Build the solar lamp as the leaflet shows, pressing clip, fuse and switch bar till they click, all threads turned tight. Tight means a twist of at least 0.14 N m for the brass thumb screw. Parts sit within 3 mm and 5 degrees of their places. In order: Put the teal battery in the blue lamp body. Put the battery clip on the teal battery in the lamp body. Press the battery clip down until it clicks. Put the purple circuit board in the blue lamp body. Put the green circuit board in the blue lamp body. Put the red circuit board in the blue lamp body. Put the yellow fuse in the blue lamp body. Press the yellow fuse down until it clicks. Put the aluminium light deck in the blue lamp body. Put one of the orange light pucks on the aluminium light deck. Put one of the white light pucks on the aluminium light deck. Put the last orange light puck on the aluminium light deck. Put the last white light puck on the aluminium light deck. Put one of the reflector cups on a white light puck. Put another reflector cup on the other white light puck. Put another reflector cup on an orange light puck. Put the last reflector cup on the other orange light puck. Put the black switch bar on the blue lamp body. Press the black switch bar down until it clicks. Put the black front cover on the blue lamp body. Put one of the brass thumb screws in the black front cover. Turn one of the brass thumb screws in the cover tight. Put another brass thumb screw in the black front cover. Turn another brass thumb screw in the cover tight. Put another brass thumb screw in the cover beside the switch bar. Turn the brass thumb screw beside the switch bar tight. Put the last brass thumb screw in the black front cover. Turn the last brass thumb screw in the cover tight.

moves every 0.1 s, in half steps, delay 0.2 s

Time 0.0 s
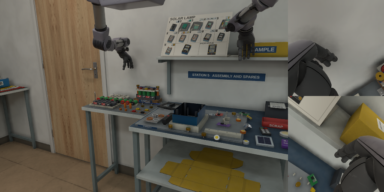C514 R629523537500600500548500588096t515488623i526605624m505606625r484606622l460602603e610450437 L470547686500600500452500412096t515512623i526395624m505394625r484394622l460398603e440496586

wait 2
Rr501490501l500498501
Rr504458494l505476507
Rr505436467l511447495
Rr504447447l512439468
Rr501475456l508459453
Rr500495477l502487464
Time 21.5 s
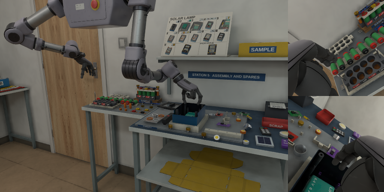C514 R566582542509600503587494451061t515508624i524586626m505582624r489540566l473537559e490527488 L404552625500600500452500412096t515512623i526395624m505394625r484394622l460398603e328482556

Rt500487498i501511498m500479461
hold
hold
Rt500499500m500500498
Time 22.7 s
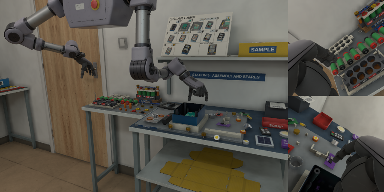C514 R579578539510599509584497446050t515502625i525591626m505543575r489540566l473537559e507527482 L404552625500600500452500412096t515512623i526395624m505394625r484394622l460398603e328482557

R596510480515512496500t500508500i499489500
R579540483512508497500t500510500i499489500
R558570486507506499500t500510500i499489500
R540590491505506498500t500509500i499489500
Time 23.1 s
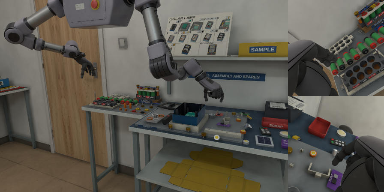C514 R600580535513597519580501440037t515509625i523580626m505543575r489540566l473537559e524523477 L404552625500600500452500412096t515512623i526395624m505394625r484394622l460398603e328482556

R535590493505504498500t500508500i500494500
R522560495t500508500i500494500
Rt500499500i500497500
R497502501501500498500t500505499i499491498m500500499r500500499
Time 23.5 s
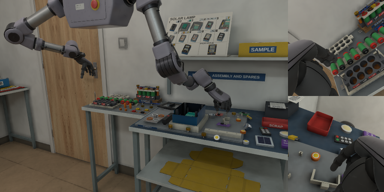C514 R609597533514596523578503437021t515520625i522569626m505543575r489540566l473537559e527524484 L404552625500600500452500412096t515512623i526395624m505394625r484394622l460398603e328482556

Rt500501500i500499500r500500501
Rt500503500r500500501
Rt501508499i500495499m500500499r500500499
Rt500503500i500502500m500500501r500500499
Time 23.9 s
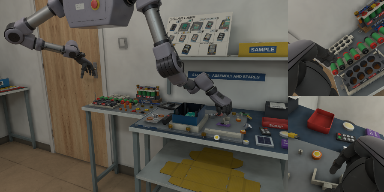C514 R609598533515596523578503437015t515524624i522563625m505543574r489540566l473537559e527524484 L404552625500600500452500412096t515512623i526395624m505394625r484394622l460398603e328482556

R500510500i500502500m500500501r500500499
R500526500r500500501
R499534502
R499532502502502501500
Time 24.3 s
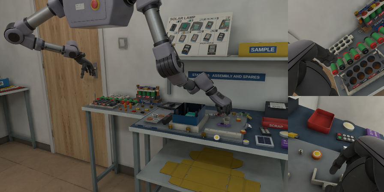C514 R609599533515596523578503437012t515527624i522565625m505543574r489540565l473537559e527525485 L404552625500600500452500412096t515512623i526395624m505394625r484394622l460398603e328482556

R500526500
R501520498500500500500
R500516500
hold
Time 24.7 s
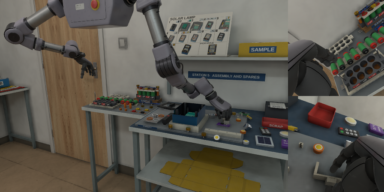C514 R609606534515596524577504437013t515527625i522566625m505543575r489540566l473537559e527525489 L404552625500600500452500412096t515512623i526395624m505394625r484394622l460398603e329482556

hold
hold
Rt500505500i500497500
Rt500506500i500495500
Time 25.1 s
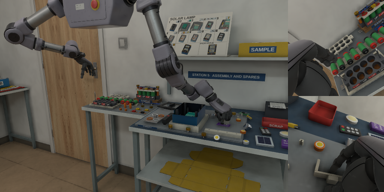C514 R609607534515596523577503437013t515527625i522566625m505543575r489540566l473537559e527526490 L404552625500600500452500412096t515512623i526395624m505394625r484394622l460398603e329482556

Rt500506500
Rt500505500i500495500
Rt500505500i500495500
Rt500505500i500495500
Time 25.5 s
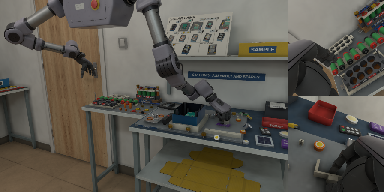C514 R609607534515596523577503437004t515533625i522561626m505543575r489540566l473537559e527526490 L404552625500600500452500412096t515512623i526395624m505394625r484394622l460398603e328482556

Rt500505500i500495500
Rt500503499i500497499
Rt501508497i499492497m500500498r500500498l500501499
Rt502513495i499487494m500500497r500500497l500500497
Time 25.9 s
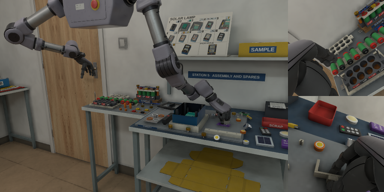C514 R609607534515596523577503437000t515536625i521558626m505543575r489540566l473537559e527525490 L404552625500600500452500412096t515512623i526395624m505394625r484394622l460398603e328482556

Rt502514495i499486494
R500500500t502515495i499486494m500500497r500500497l500500498
Rt503514495m500500497r500500497l500500498
Rm500500497l500500498
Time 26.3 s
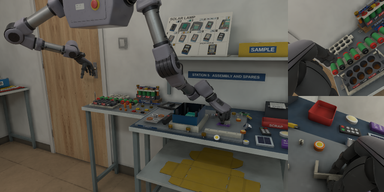C514 R609607534515596523577503437000t513537624i521557625m505544571r489540563l473537556e527526490 L404552625500600500452500412096t515512623i526395624m505394625r484394622l460398603e328482556

Rm500500497r500500497l500500498
R495484502500496500500
R488458507500490500500m500500497r500501497l500501498
R477438515500480500500
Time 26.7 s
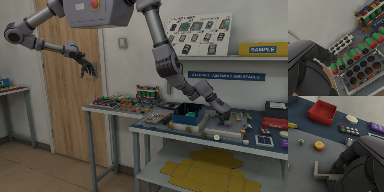C514 R609606534515596523578504437000t513537624i521557625m505544568r489540560l473538554e526525489 L404552625500600500452500412096t515512623i526395624m505394625r484394622l460398603e328482556

R466436524500468500500t505514496m500500497r500501498l500501498
R456436530500460500500
R454438531501458503500t505514495m500501498r500501498l500501499
R455440534501460503500
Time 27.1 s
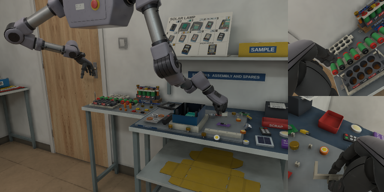C514 R602593538510596526589503454000t514537624i521557625m505544565r488541557l473539552e523524478 L404552625500600500452500412096t515512623i526395624m505394625r484394622l460398603e328482556

R456442532502460501500
R454456531500460500500
R454476531500458500500
R455492534501458503500
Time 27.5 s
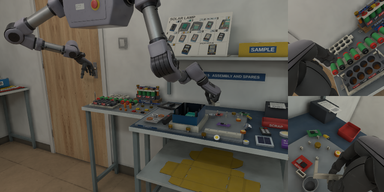C514 R593582544502596527598504481000t514537624i521557625m505545564r488542556l472539551e519522471 L404552625500600500452500412096t515512623i526395624m505394625r484394622l460398603e328482556

R455500534501458503500
R456500532501460503500
R455500534500460500500
R455500534500460500500
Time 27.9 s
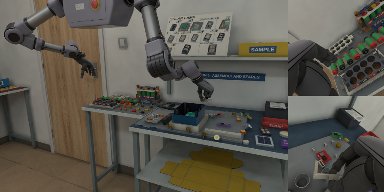C514 R583581551492596526599505510000t514537624i521557625m505545564r488542556l472539551e515522469 L404552625500600500452500412096t515512623i526395624m505394625r484394622l460398603e328482556

R455502534500460500500
R456502532501460503500
R455500534501460503500
R455500534499458502500
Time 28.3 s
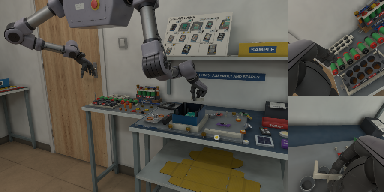C514 R573581558485596523592505538000t514537624i521557625m505545564r488542556l472539551e511523471 L404552625500600500452500412096t515512623i526395624m505394625r484394622l460398603e328482556

R455500534500460500500
R455504534500460500500
R455512534499460502500
R455522534499458502500
